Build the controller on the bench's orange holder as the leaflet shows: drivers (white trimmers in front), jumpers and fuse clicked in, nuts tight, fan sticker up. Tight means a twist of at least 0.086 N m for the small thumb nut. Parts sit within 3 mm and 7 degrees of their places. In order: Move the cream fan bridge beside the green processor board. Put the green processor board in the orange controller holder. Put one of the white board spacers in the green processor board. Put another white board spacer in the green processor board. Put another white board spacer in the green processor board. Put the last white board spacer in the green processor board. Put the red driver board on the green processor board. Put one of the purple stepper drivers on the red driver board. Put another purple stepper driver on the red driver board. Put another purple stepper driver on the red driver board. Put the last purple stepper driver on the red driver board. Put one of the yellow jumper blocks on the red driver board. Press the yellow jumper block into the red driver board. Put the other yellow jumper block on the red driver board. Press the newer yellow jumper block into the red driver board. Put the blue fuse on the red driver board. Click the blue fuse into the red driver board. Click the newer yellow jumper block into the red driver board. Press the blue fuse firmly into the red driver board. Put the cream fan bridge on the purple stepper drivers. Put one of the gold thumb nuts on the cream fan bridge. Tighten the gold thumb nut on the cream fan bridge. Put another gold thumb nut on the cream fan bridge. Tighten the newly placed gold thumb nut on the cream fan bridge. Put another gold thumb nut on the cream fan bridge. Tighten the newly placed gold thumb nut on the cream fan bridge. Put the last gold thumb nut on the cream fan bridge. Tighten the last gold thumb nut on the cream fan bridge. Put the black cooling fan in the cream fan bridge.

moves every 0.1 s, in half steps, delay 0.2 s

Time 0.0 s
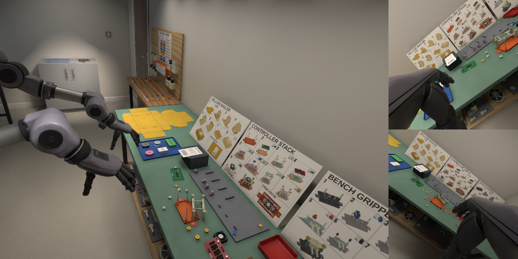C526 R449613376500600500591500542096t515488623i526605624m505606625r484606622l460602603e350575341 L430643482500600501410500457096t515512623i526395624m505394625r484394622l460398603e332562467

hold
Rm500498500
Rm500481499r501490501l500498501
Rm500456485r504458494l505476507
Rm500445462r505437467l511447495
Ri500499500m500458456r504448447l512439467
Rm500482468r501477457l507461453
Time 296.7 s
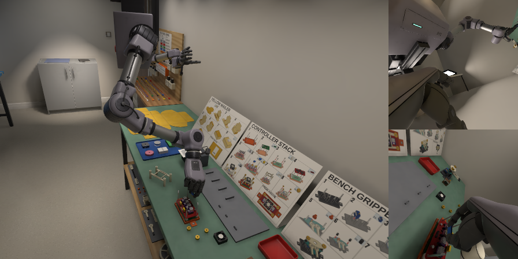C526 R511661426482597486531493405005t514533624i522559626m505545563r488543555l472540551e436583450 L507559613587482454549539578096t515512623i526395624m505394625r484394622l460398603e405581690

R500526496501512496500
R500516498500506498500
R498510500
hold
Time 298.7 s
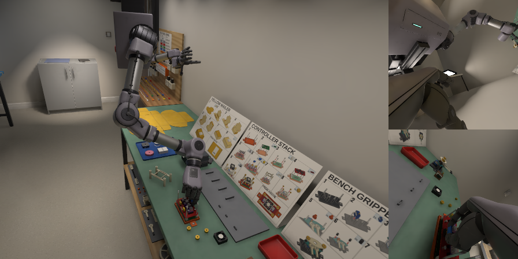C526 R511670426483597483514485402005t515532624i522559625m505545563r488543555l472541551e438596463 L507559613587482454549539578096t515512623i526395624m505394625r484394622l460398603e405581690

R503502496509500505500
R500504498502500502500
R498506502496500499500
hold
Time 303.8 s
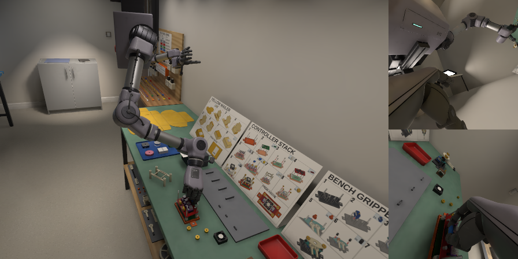C526 R511668425480597488515491401005t515532624i521559626m505545563r488543555l472541551e440593459 L507559613587482454549539578096t515512623i526395624m505394625r484394622l460398603e405581690

R500508504478498503500
R496510502486498502500
R496508500
R498504500
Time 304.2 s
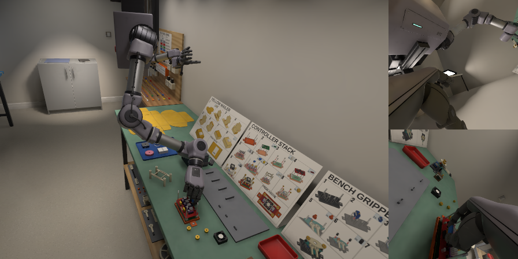C526 R511670426478594473518476404005t516532624i521559626m505545563r488543555l472541551e441599467 L507559613587482454549539578096t515512623i526395624m505394625r484394622l460398603e405581690

R500502502
R499500504
R498500502
R498502500504500503500
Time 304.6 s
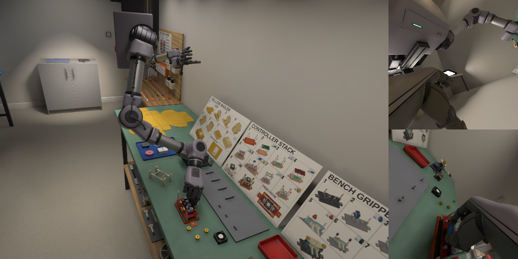C526 R511670426478593472518476405005t516532624i522559626m505545563r488543555l472541551e441600468 L507559614587482454549539578096t515512623i526395624m505394625r484394622l460398603e405581690

R500502500511500505500t504524491
R501502496515500506500
R503502494515500508500
R503502496513500506500
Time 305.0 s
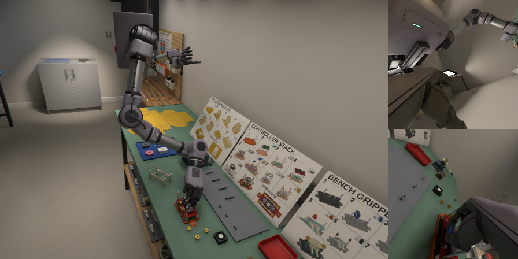C526 R511670426476594477519481404005t515532624i522559626m505545563r488543555l472541551e441599467 L507559613587482454549539578096t515512623i526395624m505394625r484394622l460398603e405581690

R501502496511500505500
R500504498502500502500
R500504500496500499500
R498504502
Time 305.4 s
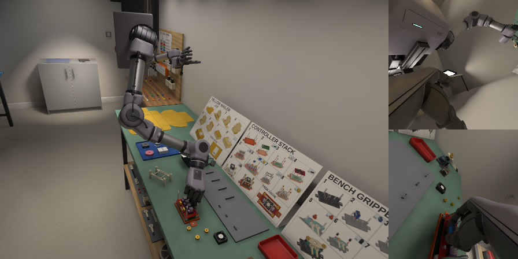C526 R511671425472595485519490402005t514532624i522559626m505545563r488543555l472541551e443597464 L507559613587482454549539578096t515512623i526395624m505394625r484394622l460398603e405581690

R498504500498500498500
hold
hold
Rt507525491i498476489
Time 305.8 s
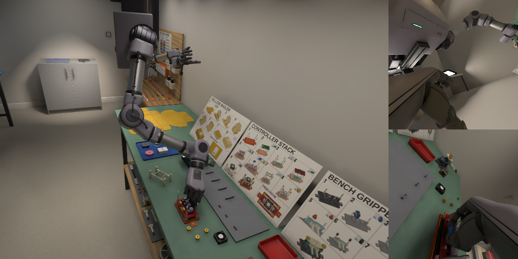C526 R511671425473595482519487403005t514532624i522559626m505545563r488543555l472541551e443598465 L507559613587482454549539578096t515512623i526395624m505394625r484394622l460398603e405581690

Rt507525490
R498506500i498476488
R498508502
R498508502
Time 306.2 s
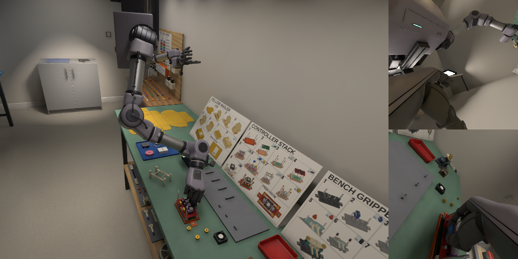C526 R511671425473595482519487403005t514532624i521559626m505545563r488543555l472541551e443598465 L507559613587482454549539578096t515512623i526395624m505394625r484394622l460398603e405581690

R496510502
hold
hold
hold
